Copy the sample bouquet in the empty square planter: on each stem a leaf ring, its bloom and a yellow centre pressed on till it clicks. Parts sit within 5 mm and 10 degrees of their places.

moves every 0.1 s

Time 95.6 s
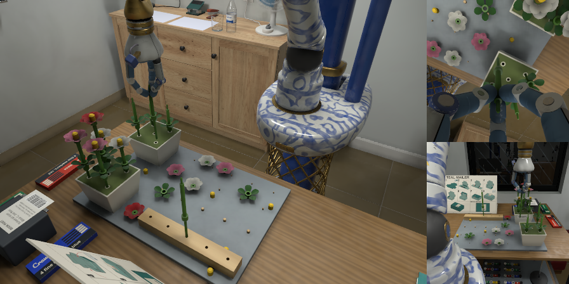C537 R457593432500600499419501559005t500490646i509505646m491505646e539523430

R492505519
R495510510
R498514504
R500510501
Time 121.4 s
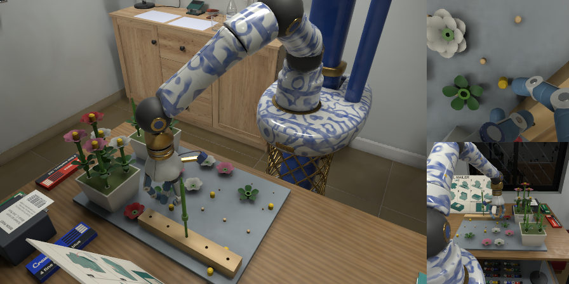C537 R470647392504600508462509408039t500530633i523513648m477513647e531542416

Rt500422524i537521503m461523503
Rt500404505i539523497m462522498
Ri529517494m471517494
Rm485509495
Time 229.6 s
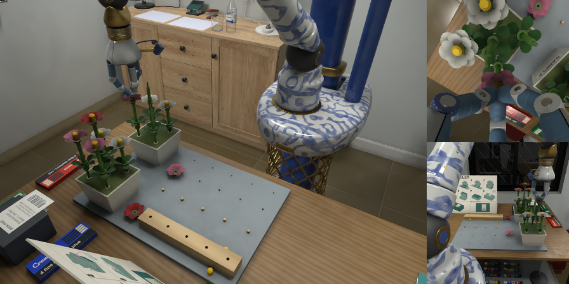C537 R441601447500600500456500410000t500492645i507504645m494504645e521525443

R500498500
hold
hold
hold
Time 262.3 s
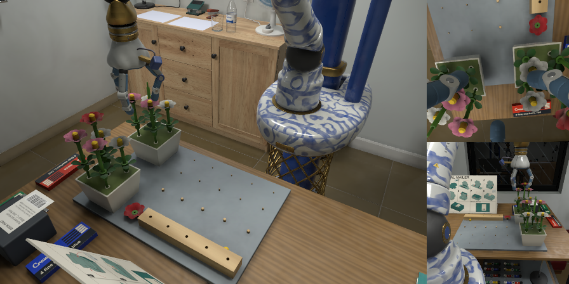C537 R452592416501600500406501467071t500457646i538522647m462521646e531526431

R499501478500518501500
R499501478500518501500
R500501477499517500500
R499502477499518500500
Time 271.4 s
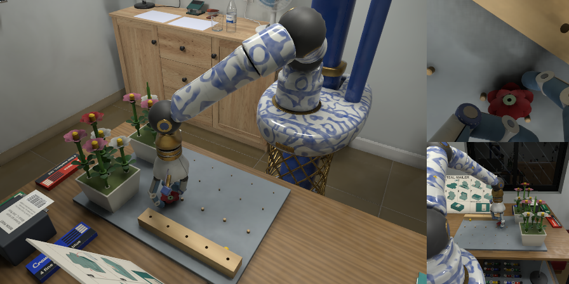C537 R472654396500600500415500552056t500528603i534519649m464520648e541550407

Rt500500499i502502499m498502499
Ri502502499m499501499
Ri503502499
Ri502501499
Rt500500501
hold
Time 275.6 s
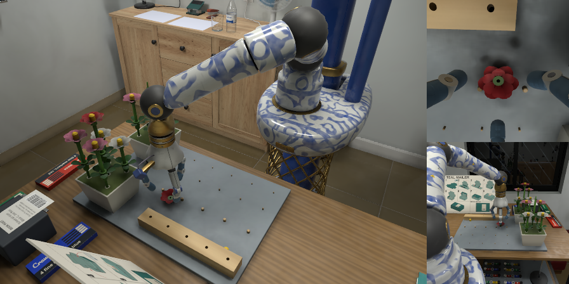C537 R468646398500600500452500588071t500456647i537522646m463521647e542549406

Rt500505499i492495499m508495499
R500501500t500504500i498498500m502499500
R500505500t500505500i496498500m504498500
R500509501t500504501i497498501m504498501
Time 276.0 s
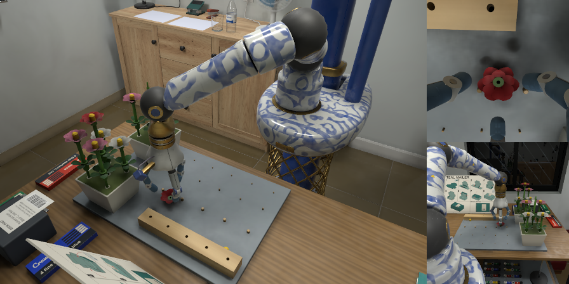C537 R468647398500600500452500588060t500461646i532518646m468519646e542550406

R500513501t500505500m504498500
R500514501t500505500i496498500m504498500
R500512501t500505500i495497500m505497500
R500509501t500505500i495497500e500507497
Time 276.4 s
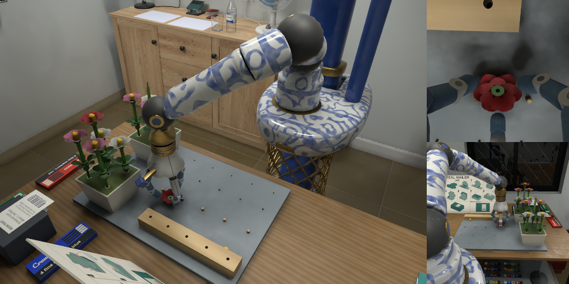C537 R468653399500600500452500588048t500467647i527516647m473516647e540553405

R500505500t500505500i495498500m504497500
Rt500505500i495497500m505497500
Rt500505500i499500500m501500500
Rt500502499i496497498m504498498
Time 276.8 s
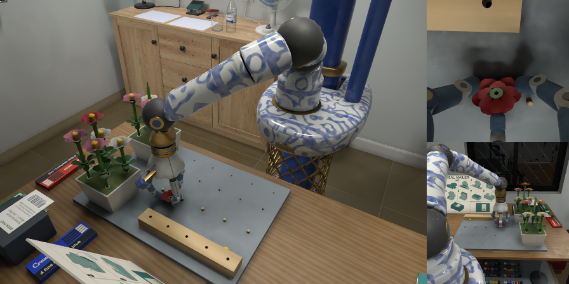C537 R468653399500600500452500588043t500471647i526515647m474515647e541554405

Rt500502499i494497498m506497498
hold
hold
Ri496498499m504498499
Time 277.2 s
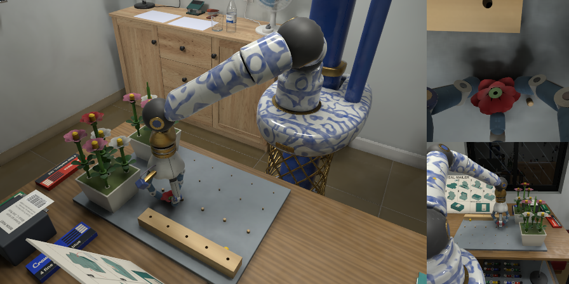C537 R468654399500600500452500588042t500471646i525514647m475514647e541554405

Rt500501500i499500500m501500500
Rt500499500i501500500m500501500
Rt500498500i501501500m499501500
Rt500497500i502501500m498501500
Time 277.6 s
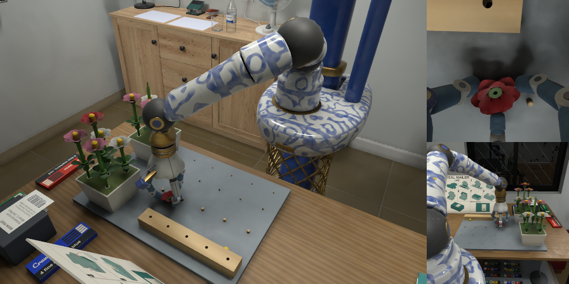C537 R468654399500600500452500588045t500470647i527514647m474515647e541554405

Rt500497500i502502500m498501500
Rt500494500i505503500m495503500
Rt500490500i509506500m491506500
Rt500491500m491505499
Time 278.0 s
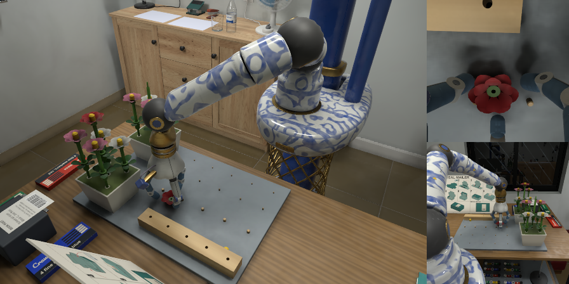C537 R468654399500600500452500588060t500461647i533519647m467519647e541554405

hold
hold
Rm499501500
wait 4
R500499500
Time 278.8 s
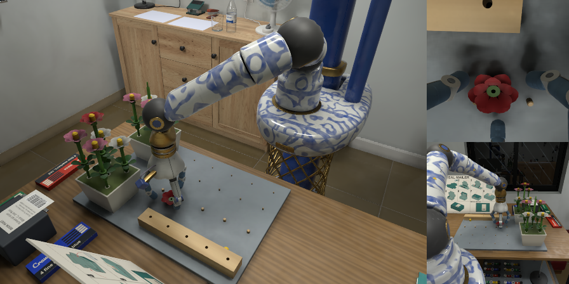C537 R468654399500600500452500588069t500458647i536521647m463521646e541554405

R500492500
R500485500
R500484500
R500486500
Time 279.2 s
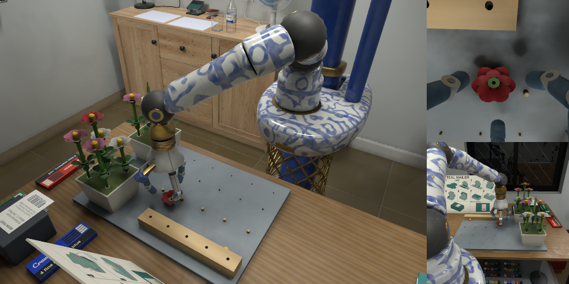C537 R468648399500600500452500588069t500458647i536521647m463521646e542551406

R500487500500498500500
R500488500500496500500
R500494500500493500500
R500500500500490500500
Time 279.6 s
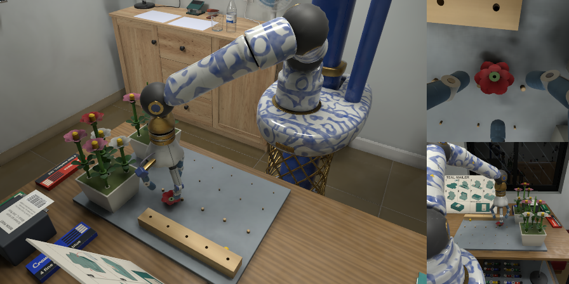C537 R468644399500600500445500583069t500458647i536521647m463521646e542548407

R500503500500491500500
R500504500500493500500
R500503500500496500500
hold
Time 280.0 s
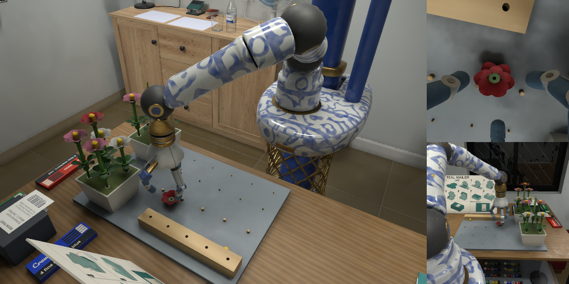C537 R468646399500600500438500578069t500458647i536521647m463521646e542548407

hold
R502508498500499500500t500503500i497498499m502499500
R503516496500498500500t500505500i496498499m504498500
R502518497e499511495
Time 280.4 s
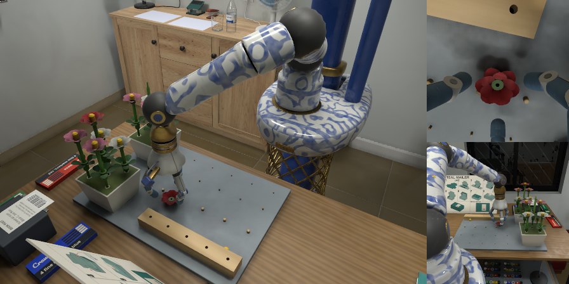C537 R469650398500600500436500577063t500461647i534519646m465520646e541550407

R501516500i496498499m504498499e498511495
R500509500i499499500m501499500
Rm501499500
hold
hold
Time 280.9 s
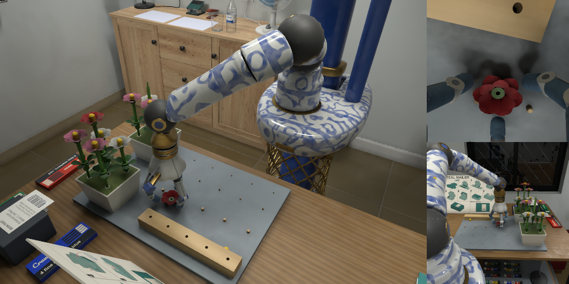C537 R469654398500600500436500577059t500462647i532518646m467519646e541553405

Rt500505500i496498500m504498500
hold
Rt500505500m504498500
Rt500505500i496498500m504498500
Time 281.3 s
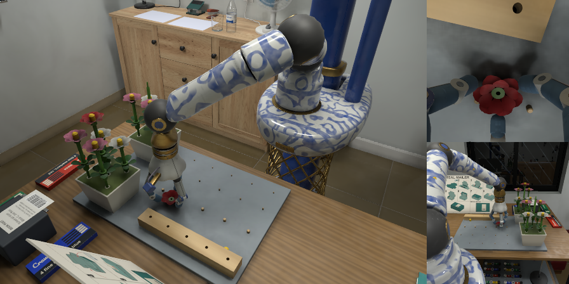C537 R469654398500600500436500577049t500468647i529516646m471517646e541553405

Rt500505500m504498500
Rt500505500i497498500m503498500
Rt500502500i498499500m501499500
Rt500503499i496498499m504497499
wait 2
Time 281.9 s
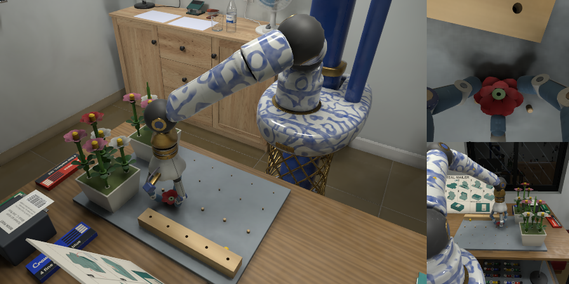C537 R469654398500600500436500577045t500471647i527516647m473516647e541553405

R500487500t500502499i497498499m503498499
R500473500m502499499
R500461500t500501499i498499499
R500453500
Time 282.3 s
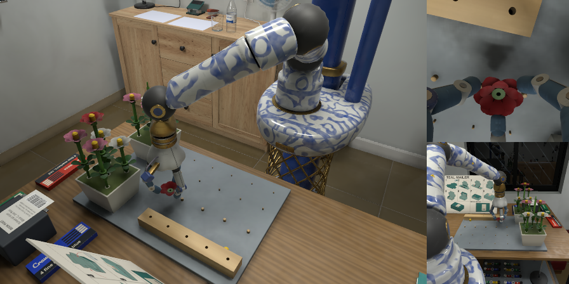C537 R469643397500600500436500577045t500470647i527516646m473516646e543547407

R500449502e509479510
R499448505m501499500e508481510
R496450511
R494453518
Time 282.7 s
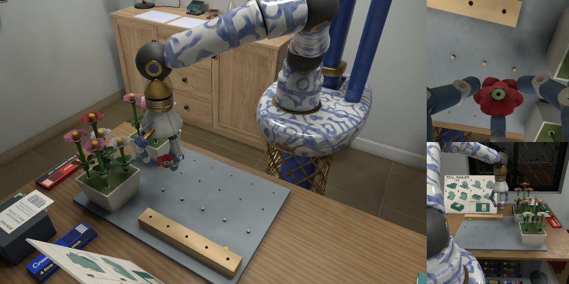C537 R469621400500600500436500577046t500470646i527516646m473516646e547537413

R492458527501499499500i499499500
R490463534501498499500
R488468538t500501500
R488471541500499500500
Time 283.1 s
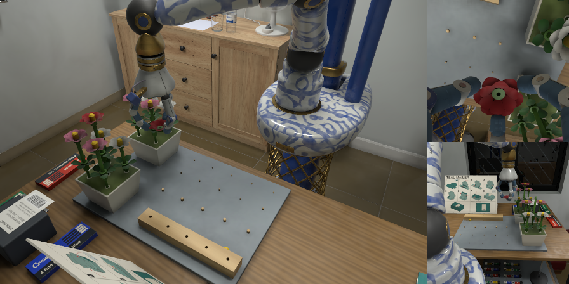C537 R465604414500600500435500576046t500470646i527516646m473516647e545528421

R488472542500498500500e491489516
R487472543501498500500
R487472541
R488472541501499500500
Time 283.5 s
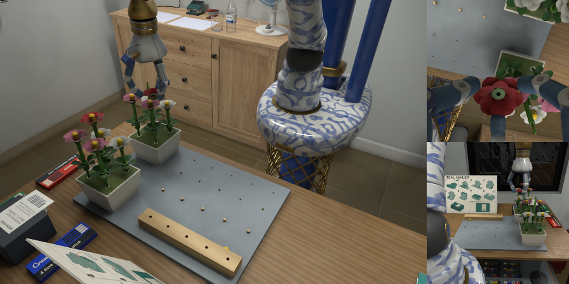C537 R459591433500600500433500574046t500470647i527516646m473516647e541523429

R488472542500498499500
R488474540500498499500
R490479531501499500500
R494485521
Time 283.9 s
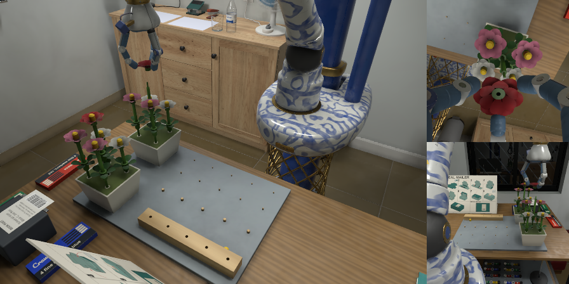C537 R454580449500600500431500572046t500470647i527516646m473516647e535520438

R497492511i498500500
R499498504
hold
Ri498499499
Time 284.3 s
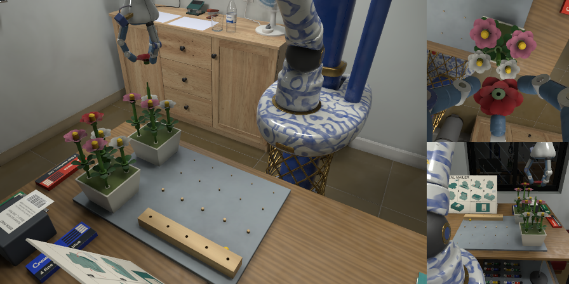C537 R454578452500600500431500572046t500470647i527516647m473516647e534520439

R500501499
R498507496
R497513493
R497517492i499499500
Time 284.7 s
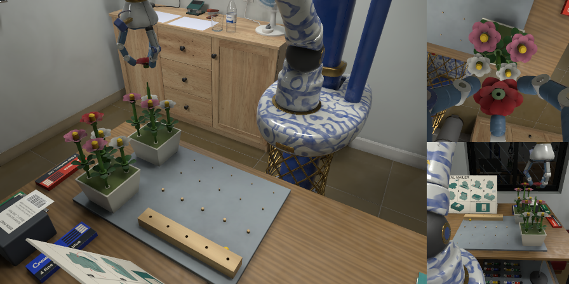C537 R453581451500600500431500573046t500470647i527516646m473516647e533521438

R498519493
R499518496
R500514499e499504494
R500508500
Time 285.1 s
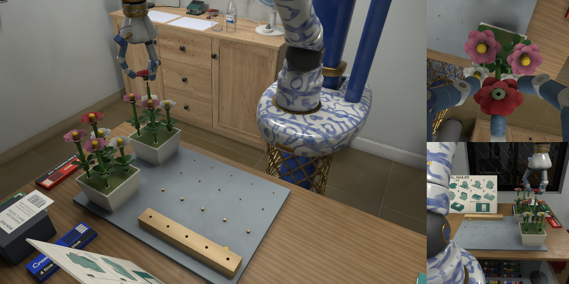C537 R452589449500600500431500573046t500470647i527516646m473516647e532523435

hold
hold
hold
R501500500
R501501501
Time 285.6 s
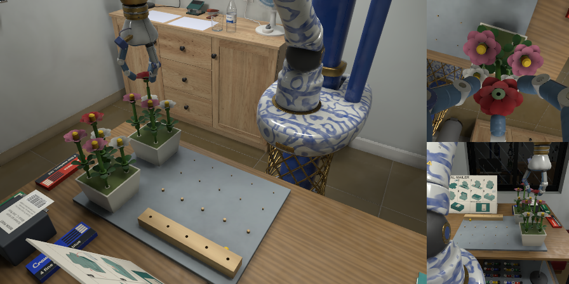C537 R452589449500600500431500573046t500470647i527516646m473516647e533523435

R500502502
R500503502
R500503501
R500502501
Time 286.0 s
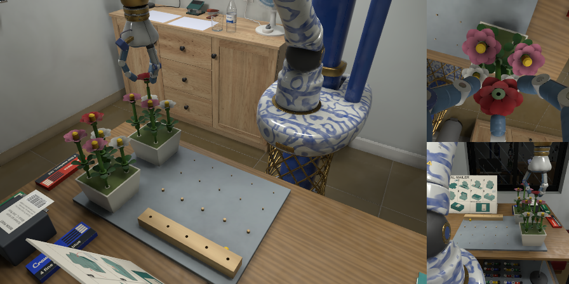C537 R453591449500600500431500573046t500470647i527516646m473516647e532523435

R500503500
R500504500
R500504499
R500504499
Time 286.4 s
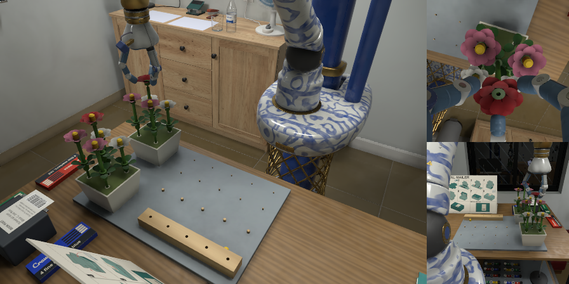C537 R453592449500600500431500573046t500470647i527516646m473516647e532523434

R500505500
R500505500
R500503500
hold
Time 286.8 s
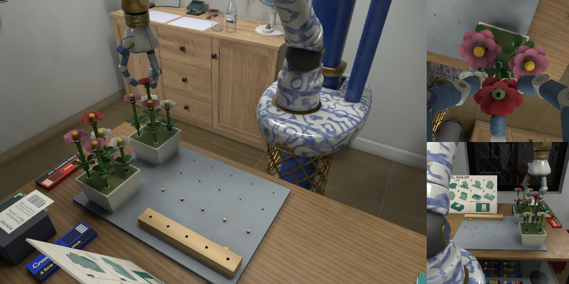C537 R452594449500600500431500573046t500470647i527516646m473516647e532523434

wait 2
Rt500501500
R500499500i499500500m501500500
Rt500499500i501500500m499500500
Rt500498500i501501500m499501500
Rt500497500i502501500m498501500
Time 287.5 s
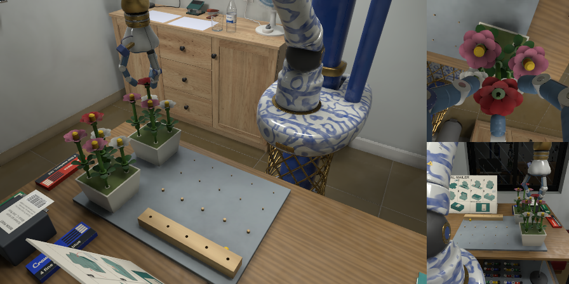C537 R452594449500600500431500573048t500469647i528516647m472516647e532523434

Ri502501500m498501500
Rt500498500
R500498500t500498500
R500489500
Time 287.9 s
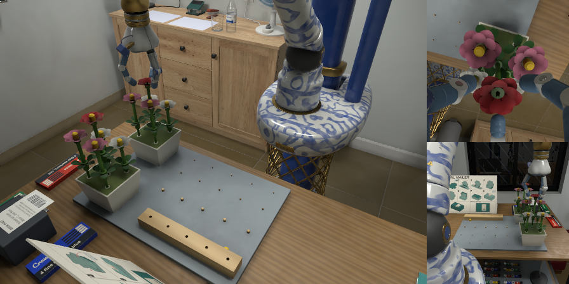C537 R452593449500600500431500573053t500466647i530517647m470517647e532523434

R501480499
R505479492499503500500
R510485484498507501500
R514499477498510501500
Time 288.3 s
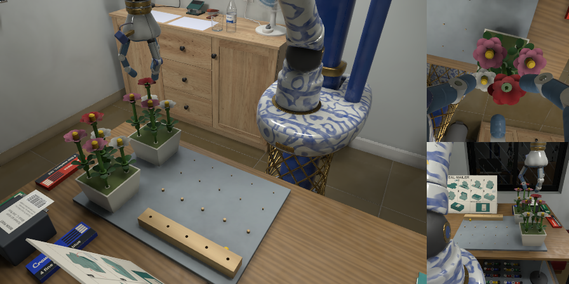C537 R455586444499600499436500577053t500465647i530517647m470517647e536521435

R518512471497512501500e521501486
R521519465496514502500
R523522462496516502500
R524523461495517501500
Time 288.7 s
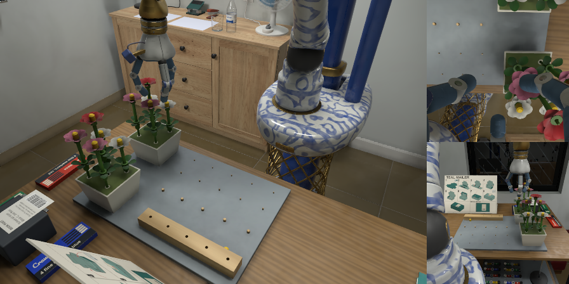C537 R465595429496600494456504590053t500465647i530517647m470517647e547521429

R524524460495517501500
R525524460495517501500e527509482
R525523461495517500500
R525523460494517500500
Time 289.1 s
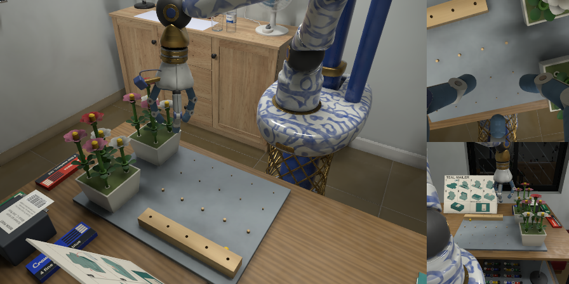C537 R475605410492599488481511598053t500465647i530517647m470517647e558525421

R524524461494517500500
R524523461494517500500
R524523460494516500500e525515486
R525524460494516499500e524517486
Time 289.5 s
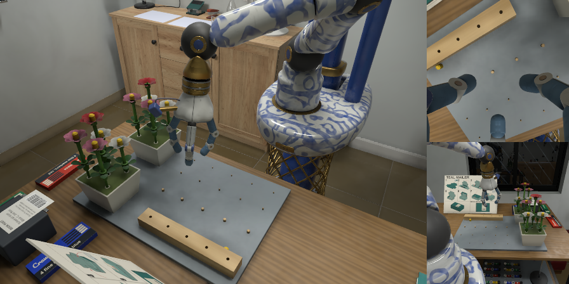C537 R486616393488598482506519598053t500465647i530517647m470517647e569530415

R525524460494517499500e523517488
R525523461493517499500e523517489
R525523461493516499500
R523523462493515499500
